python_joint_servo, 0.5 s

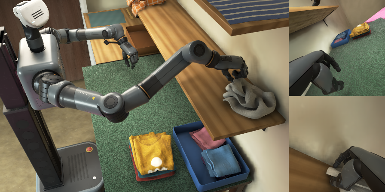R joints 74 62 -45 69 40 -61 45, 794 -426 416, 42 -16 -89, 83 -32 45, 14, tips 17 26 124, 25 67 125, 6 44 75, -13 40 67. L joints 15 60 -14 128 83 -61 -12, 498 148 140, 4 -23 -97, -52 83 -21, 13, tips 17 -26 124, 25 -67 125, 6 -44 75, -13 -40 67. Torso joints 574. Base. Camera 227 -1094 1070, 20 71 -68, 96 -29 -2
right.servo_j([1.285, 1.087, -0.788, 1.198, 0.702, -1.070, 0.789])
right.gripper.move(0.014)
right.move_thumb(0.017, 0.026, 0.124)
right.move_index(0.025, 0.067, 0.125)
right.move_middle(0.006, 0.044, 0.075)
right.move_ring(-0.013, 0.040, 0.067)
left.servo_j([0.260, 1.053, -0.244, 2.233, 1.454, -1.067, -0.214])
left.gripper.move(0.013)
left.move_thumb(0.017, -0.026, 0.124)
left.move_index(0.025, -0.067, 0.125)
left.move_middle(0.006, -0.044, 0.075)
left.move_ring(-0.013, -0.040, 0.067)
torso.move(0.574)
base.move(0.000, 0.000, 0.000)

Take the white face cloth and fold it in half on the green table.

right.servo_j([1.431, 0.979, -0.813, 0.954, 0.846, -1.180, 0.614])
right.gripper.move(0.015)
right.move_thumb(0.017, 0.025, 0.124)
right.move_index(0.025, 0.068, 0.125)
left.gripper.move(0.014)
left.move_index(0.025, -0.068, 0.125)
